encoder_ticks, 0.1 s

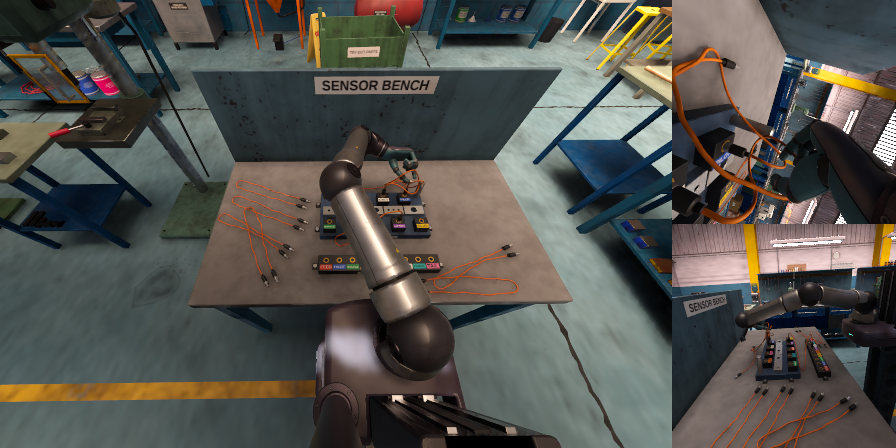R joints -24 79 -51 47 -15 89 36, 603 -120 157, -77 -46 -44, 51 -86 0, 11, tips 15 29 125, 15 65 125, 7 44 74, -10 40 66, -21 39 60. Torso joints 750. Base. Head 0 57. Camera 14 154 762, 54 0 -84, 0 -100 0
1770,2944,1465,2586,1879,3063,2459,11,15,29,125,15,65,125,7,44,74,-10,40,66,-21,39,60,750,0,0,2048,2048,2700

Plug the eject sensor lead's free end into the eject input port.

1759,2913,1448,2584,1841,3086,2393,11,15,28,124,15,65,125,7,44,74,-10,40,66,-21,39,60,750,0,0,2048,2048,2700
